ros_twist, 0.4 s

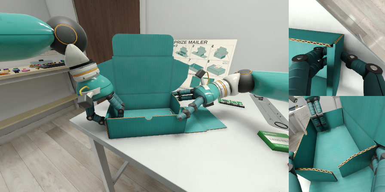R 508 -116 56, 2 93 -36, 98 -9 -17, 126, tips 0 -91 136, 12 78 145, -12 76 146. L 457 82 33, 1 -25 -97, -6 97 -25, 12, tips 0 14 143, 12 -15 145, -12 -15 145. Base. Head -3 27. Camera 199 -5 251, 89 -5 -45, -5 -100 0

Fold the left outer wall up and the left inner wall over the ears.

right_twist: {linear: {x: 0.000, y: 0.000, z: 0.000}, angular: {x: 0.00, y: 0.00, z: 0.00}}
right_gripper: {position: 0.126}
right_thumb: {thumb_x: 0.000, thumb_y: 0.000, thumb_z: 0.000}
right_index: {index_x: 0.000, index_y: 0.000, index_z: 0.000}
right_middle: {middle_x: 0.000, middle_y: 0.000, middle_z: 0.000}
left_twist: {linear: {x: 0.000, y: 0.000, z: 0.000}, angular: {x: 0.00, y: 0.00, z: 0.00}}
left_gripper: {position: 0.000}
left_thumb: {thumb_x: 0.000, thumb_y: -0.010, thumb_z: -0.005}
left_index: {index_x: 0.000, index_y: 0.008, index_z: -0.004}
left_middle: {middle_x: 0.000, middle_y: 0.005, middle_z: -0.004}
cmd_vel: {linear: {x: 0.000, y: 0.000}, angular: {z: 0.000}}
head: {pan: 0.00, tilt: 0.00}
